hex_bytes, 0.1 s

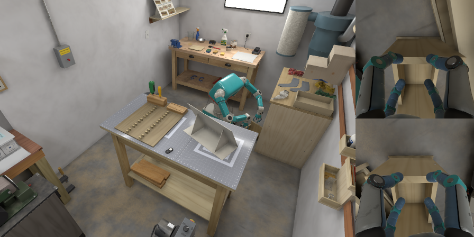R 911 1865 2052, 0 100 0, 17 0 99, 56, tips 0 -35 124, 35 0 123, 0 34 123, -35 0 123. L 1141 1866 2220, -1 100 0, 99 0 -16, 55, tips 0 34 123, 35 0 123, 0 -34 123, -35 0 123. Base. Camera 2123, 0 63 77, 100 0 0

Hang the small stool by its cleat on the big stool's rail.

7FE8008398008008008EC8008008008008008008008008008008008008017FB83D8008008008FA800800800800800800800800800800800800800800800
